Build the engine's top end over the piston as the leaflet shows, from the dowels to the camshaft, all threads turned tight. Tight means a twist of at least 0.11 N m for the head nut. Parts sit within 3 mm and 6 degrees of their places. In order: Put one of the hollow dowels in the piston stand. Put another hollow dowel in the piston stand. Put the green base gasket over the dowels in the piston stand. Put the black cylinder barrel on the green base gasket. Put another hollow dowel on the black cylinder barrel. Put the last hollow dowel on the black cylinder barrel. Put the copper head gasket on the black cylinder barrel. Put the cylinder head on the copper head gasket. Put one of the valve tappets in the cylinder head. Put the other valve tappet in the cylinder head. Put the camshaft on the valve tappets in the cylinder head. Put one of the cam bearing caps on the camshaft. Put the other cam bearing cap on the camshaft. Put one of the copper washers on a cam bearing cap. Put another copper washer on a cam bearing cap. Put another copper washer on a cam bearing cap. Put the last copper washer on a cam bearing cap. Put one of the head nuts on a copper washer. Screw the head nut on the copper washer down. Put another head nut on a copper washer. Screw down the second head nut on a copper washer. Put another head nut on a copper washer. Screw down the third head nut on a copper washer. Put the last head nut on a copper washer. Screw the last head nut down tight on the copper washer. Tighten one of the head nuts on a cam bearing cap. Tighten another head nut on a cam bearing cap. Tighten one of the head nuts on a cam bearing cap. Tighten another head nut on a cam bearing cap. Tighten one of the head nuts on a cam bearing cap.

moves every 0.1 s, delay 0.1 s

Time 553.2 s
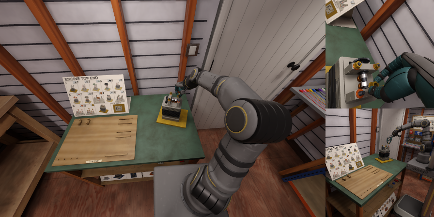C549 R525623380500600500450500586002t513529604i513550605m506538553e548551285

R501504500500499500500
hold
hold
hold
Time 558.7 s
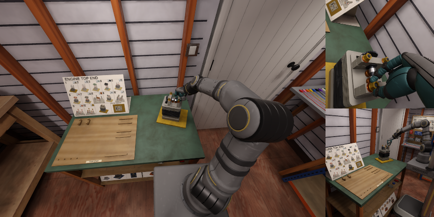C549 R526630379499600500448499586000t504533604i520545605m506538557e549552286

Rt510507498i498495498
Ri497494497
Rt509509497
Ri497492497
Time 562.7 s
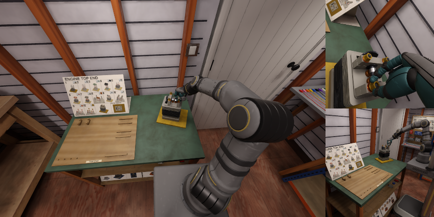C549 R526630379499600501448499586000t505532605i520546605m506538558e550552286

Ri497493497
Rt509509497i496493497
hold
Rt509510496i497492496
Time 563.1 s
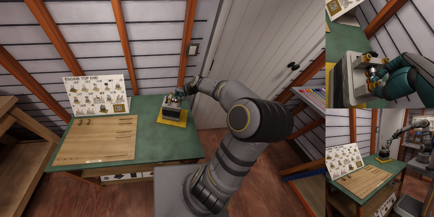C549 R525630379499600501448499586000t507530605i517548605m506538558e550552286

hold
Rt508511496i500490497
Rt503499500i499502500
Rt502496500i499505500
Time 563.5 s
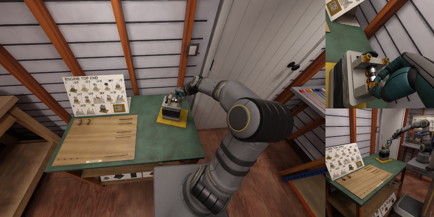C549 R526630379499600501448499586002t512529604i514550605m506538558e550552286

Rt501495500
Rt497497500i503502500
Rt492500500i508499500
Rt489504500i510496500
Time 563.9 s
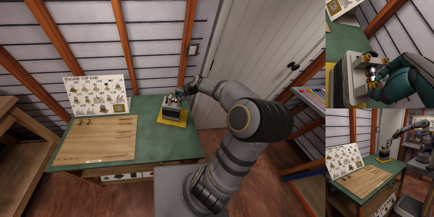C549 R526630379499600501448499586008t511525605i515554605m506538558e550552286

Rt492506500i508495500
Rt498507499i502494499
Rt505510499i497491498
Rt508511498i494489497
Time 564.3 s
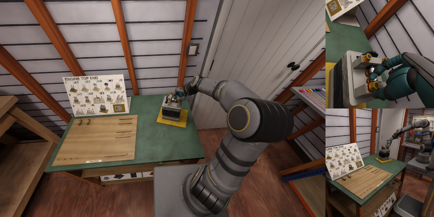C549 R526630379499600501448499586000t503531604i523548605m506538558e550552286

Rt510508499i496493498
hold
Rt509507498
Rt509508497i497494497
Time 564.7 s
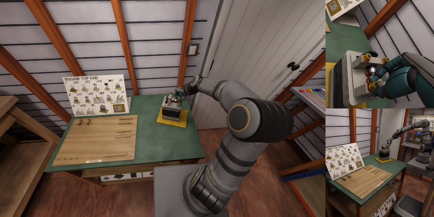C549 R526630379499600501448499586000t506531605i520546605m506538558e550552286

Rt509509497
Ri496493497
Rt508510497
Rt508511496
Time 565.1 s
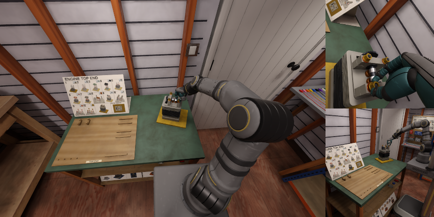C549 R525630379499600501448499586001t509530605i516549605m506538558e550552286

hold
Rt503500500i498501500
Rt502497500i498504500
Rt502496500i499505500
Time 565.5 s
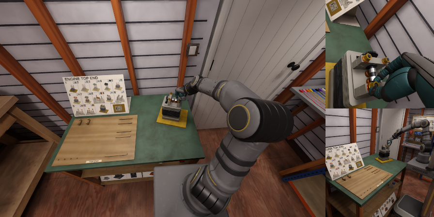C549 R526630379499600501448499586003t512528605i513551605m506538558e550552286

Rt499497499i502503499
Rt494499500i506501500
Rt490502500i509497500
Rt490505500i509495500
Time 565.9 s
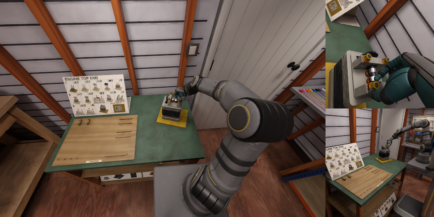C549 R526630379499600500448499586008t509526605i517554605m506538558e550552286

Rt495506499i505494499
Rt502509499i499492498
Rt507511499i495490498
Rt509511498i495490497
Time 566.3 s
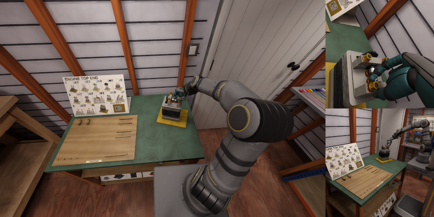C549 R526630379499600501448499586000t503531604i522546604m506538558e550552286

Rt510507499i497495499
Ri497495498
Rt509508498
Rt507509497i497494497
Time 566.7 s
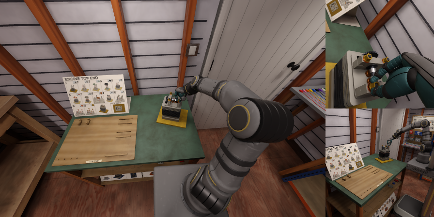C549 R525630379499600500448499586000t509531605i519546605m506538558e549552286

R501501502t506510496
Rt506510496i497494497
hold
Rt505511496
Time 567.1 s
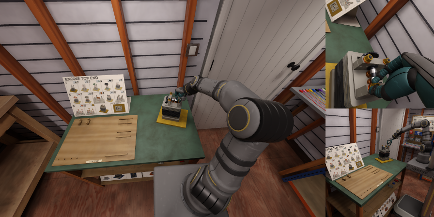C549 R525630379499600500448499586000t513530605i516547605m506538558e550552287

hold
Rt499497500i499505501
Rt498493500i498507501
Rt496494500i499507500
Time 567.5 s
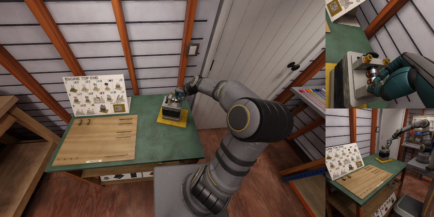C549 R526627377499600500447499585002t516530604i514550605m506538558e552549285

Rt493497500i503503500
Rt490501500i508499500
Rt489504500i510496500
Rt493506500i507494500
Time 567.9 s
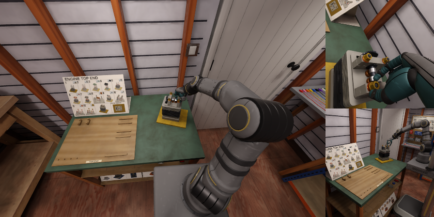C549 R526630379499600501448499586007t507526605i519554605m506538558e550552286

Rt500508499i502493499
Rt506510499i497490498
Rt509511498i495489497
Rt509507499i496493498
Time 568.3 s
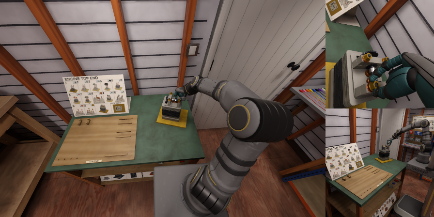C549 R526630379499600500448499586000t504532605i522546605m506538558e550552286

hold
Rt509507498i497495497
Ri497495497
Rt508509497i496494497
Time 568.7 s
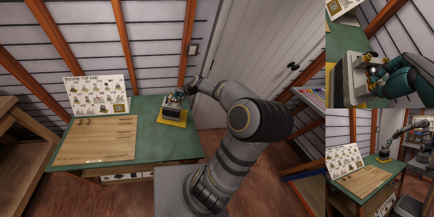C549 R525630379499600500448499586000t507531605i519546605m506538558e550552287

Rt508510496
Ri497493497
Rt506511496
hold
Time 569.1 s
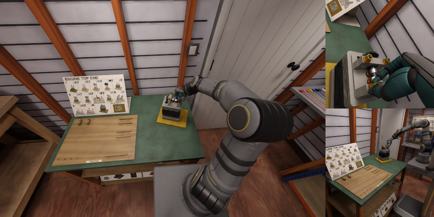C549 R527627377499600500447499585001t513530605i515548605m506538558e552549285

Rt500499500i499502500
Rt499495500i499505500
Rt498494500i499506500
Rt495496500i502504500
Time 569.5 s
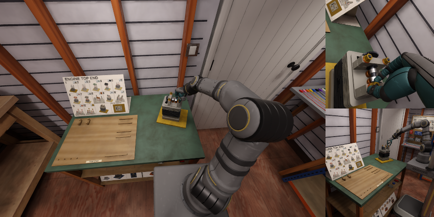C549 R525630379499600501448499586005t515528605i513552605m506538558e550552287

Rt491500500i506500500
Rt489504500i510497500
Rt490505500i509495500
Rt497507499i504494499
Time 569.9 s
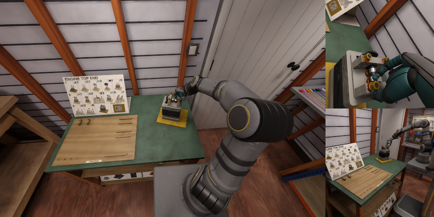C549 R526630379499600501448499586006t505527605i521553605m506538558e550552286

Rt504509499i498491498
Rt509511498i495489497
Rt510507499i495492498
hold
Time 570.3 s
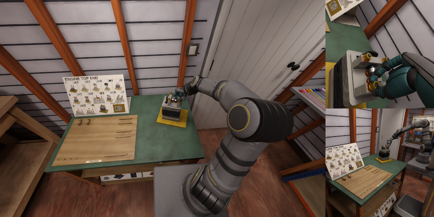C549 R526630379499600501448499586000t505532604i521546605m506538558e550552286

Ri497494498
Rt508508498i497493497
Rt509509497
Ri497493497
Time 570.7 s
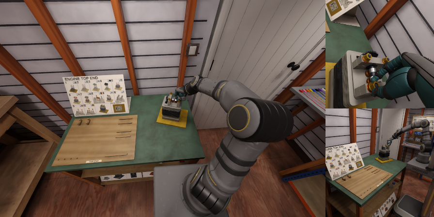C549 R525630379499600501448499586000t506531605i518547605m506538558e550552286

Rt509510496
Rt509511496i498491496
hold
Rt504500500i498501500
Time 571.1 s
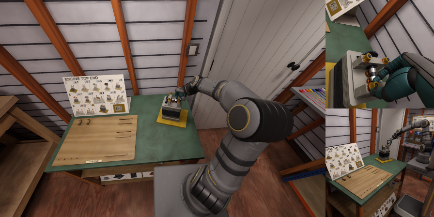C549 R526630379499600501448499586002t510530604i515549605m506538558e550552286

Rt503497500i498503500
Rt503496500i499505500
Rt500497500i501504500
Rt495499500i505502500
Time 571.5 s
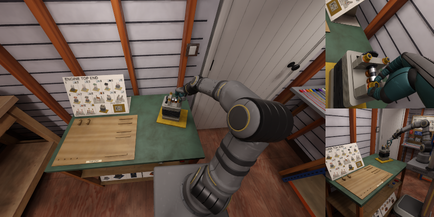C549 R526630379499600500448499586007t513526605i513553605m506538558e550552287

Rt490502500i509498500
Rt489505500i510495500
Rt494506499i506494499
Rt501508499i500492499
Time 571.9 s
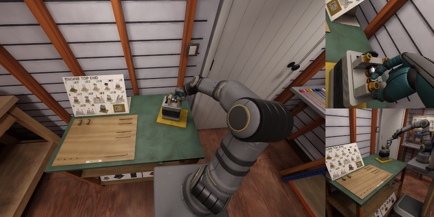C549 R526630379499600501448499586004t503528605i523552605m506538558e550552286

Rt507510498i495490497
Rt509511498i495489497
Rt509507499i496494498
Rt509507499i497495498
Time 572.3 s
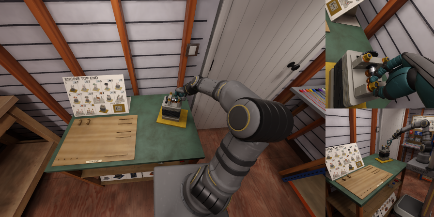C549 R526630379499600501448499586000t504532604i521545605m506538558e550552286

Rt510507498
Ri497494497
Rt509509497
Rt509510497i497492497
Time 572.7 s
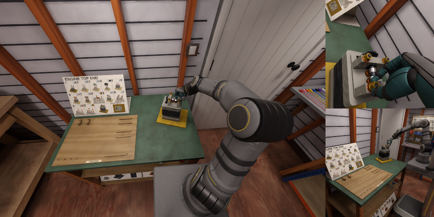C549 R526630379499600501448499586000t507530605i518548605m506538558e550552286

hold
Rt508511496
hold
Rt503499499i498502499
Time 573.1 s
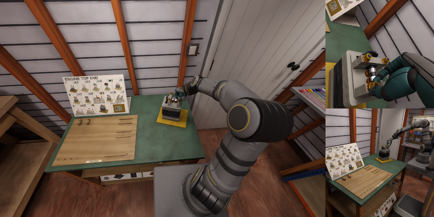C549 R526630379499600501448499586002t511529605i515550606m506538558e550552286

Rt502496500i498505500
Rt501496500
Rt497498500i503503500
Rt492501500i508500500
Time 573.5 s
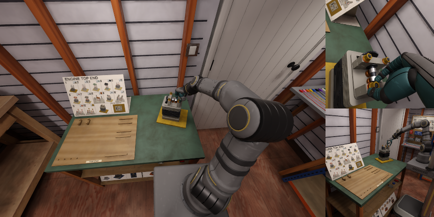C549 R525630379499600500448499586008t513526605i513554605m506538558e550552287

Rt489504500i510496500
Rt492506500i508495500
Rt498507499i502493499
Rt505509499i497491498
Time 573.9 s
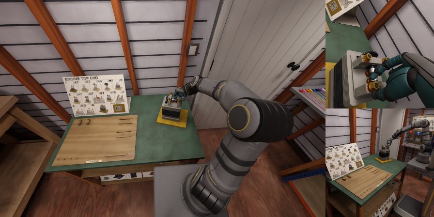C549 R526630379499600501448499586002t502529605i524550605m506538558e550552286

Rt509511498i495489497
Rt510508499i496493498
Ri497495498
Rt509508498
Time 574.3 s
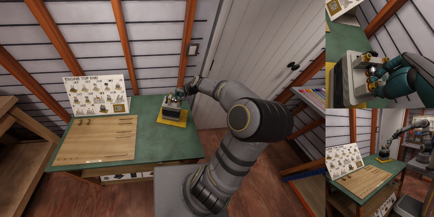C549 R526630379499600500448499586000t506531605i520545605m506538558e550552287

Rt507509497i497495497
hold
Rt506510496i497494497
Ri497493497
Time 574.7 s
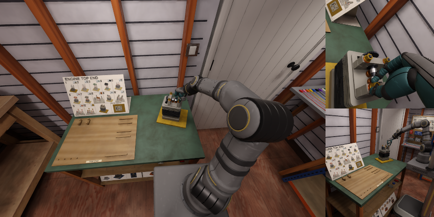C549 R525630379499600500448499586000t511530605i518547604m506538558e550552287

Rt505511496
hold
Rt500499500i499503501
Rt499495500i499506501
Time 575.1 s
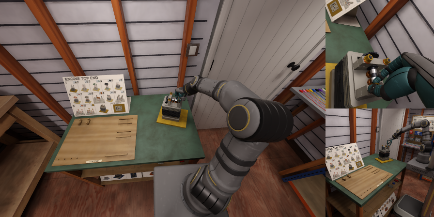C549 R526627377499600500447499585000t515531605i514548605m506538558e552549285

Rt498494499i498507500
Rt496496500i501504500
Rt492499500i505501500
Rt489503500i509497500
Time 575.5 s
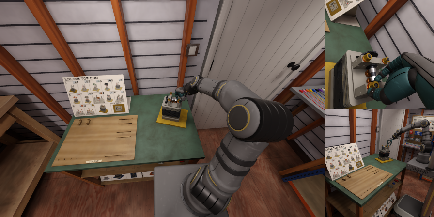C549 R526630379499600501448499586008t512525604i514554605m506538558e550552286

Rt490505500i510495500
Rt495506499i505494499
Rt502508499i499492498
Rt508510498i495490497
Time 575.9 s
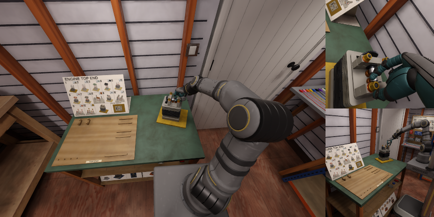C549 R526630379499600501448499586000t502530604i523549605m506538558e550552286

Rt509510498i495490497
Rt509507499i497494498
Rt509507499i497494498
hold
Rt509508498i497493497
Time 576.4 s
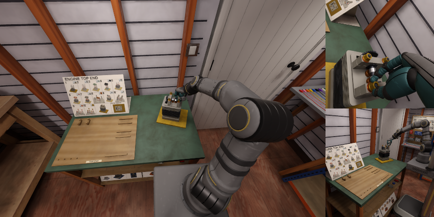C549 R526630379499600501448499586000t505532604i520547605m506538558e550552286

Rt510509497i497493497
Ri497492496
Rt509510496i497492496
Rt508511496
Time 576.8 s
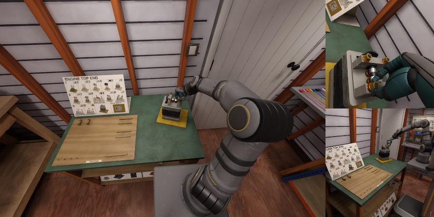C549 R526630379499600501448499586001t508530605i516549605m506538558e550552286

Ri500490497
Rt503498500i499503501
Rt502495500i499505500
Rt500496500i500504500
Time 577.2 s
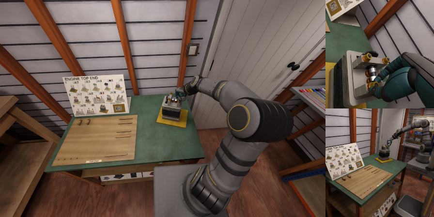C549 R526630379499600501448499586003t512529605i513551605m506538558e550552286

Rt495498500i504502500
Rt491501500i509499500
Rt489504500i510496500
Rt493506499i507495499
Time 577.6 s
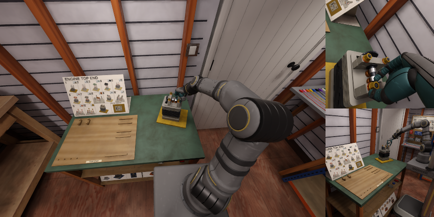C549 R526630379499600500448499586008t509525605i517554605m506538558e550552286

Rt499508499i501493499
Rt506510499i496490498
Rt509511498i495489497
R500500500t510507499i496494498
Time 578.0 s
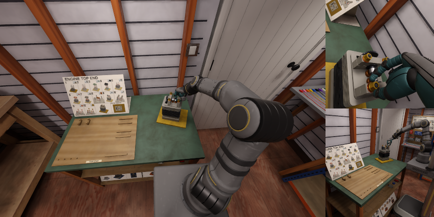C549 R526630379499600501448499586000t503532604i522546604m506538558e550552286

hold
hold
Rt509508498i497494497
Rt509509497
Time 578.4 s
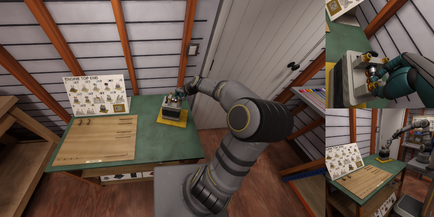C549 R526630379499600501448499586000t505531605i519547605m506538558e550552286

Rt510509497i497493497
Rt509510496
Ri498491497
Rt507511496
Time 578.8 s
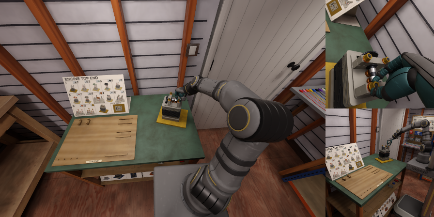C549 R526630379499600501448499586001t509530605i516549605m506538558e550552286

Rt504499500i498502500
Rt503496500i499504500
Rt502496500i499505500
Rt498497500i503503500
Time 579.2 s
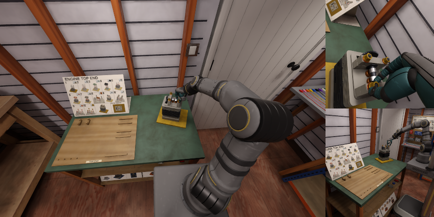C549 R526630379499600501448499586005t513528605i513552605m506538558e550552286

Rt493500500i507500500
Rt489503500i510497500
Rt490505500i509495500
Rt496507499i503494499
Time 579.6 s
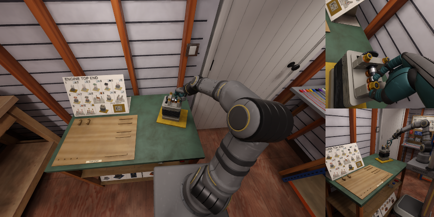C549 R526630379499600500448499586007t507526605i520554606m506538558e550552286

Rt504509499i498491498
Rt509511499i495489497
Rt510508499i495492498
hold
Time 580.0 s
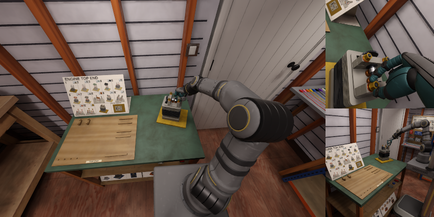C549 R526630379499600501448499586000t504532604i521545604m506538558e550552286

Rt509507498
Rt509508498i497494497
Rt509509497
Ri497493496
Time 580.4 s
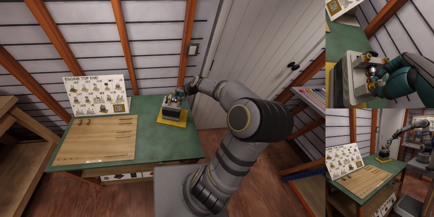C549 R526630379499600501448499586000t506531605i519547605m506538558e550552286

Rt509510496
Rt508511496i498491497
hold
Rt503500500i498501500
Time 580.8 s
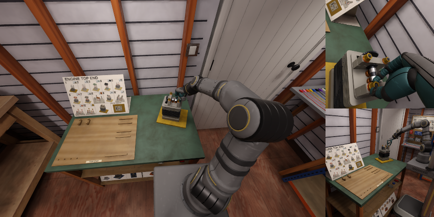C549 R526630379499600501448499586002t510530605i515550605m506538558e550552286

Rt502497500i499503500
Rt502495500i499505500
Rt500497499i501503499
Rt495499500i505501500
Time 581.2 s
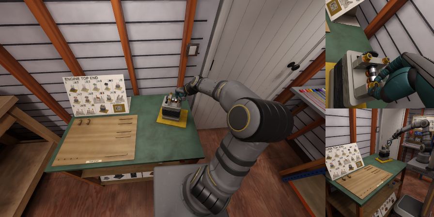C549 R526630379499600501448499586006t513527605i513553605m506538558e550552286

Rt490502500i509498500
Rt489505500i510496500
Rt494506500i506494500
Rt501508499i500493499
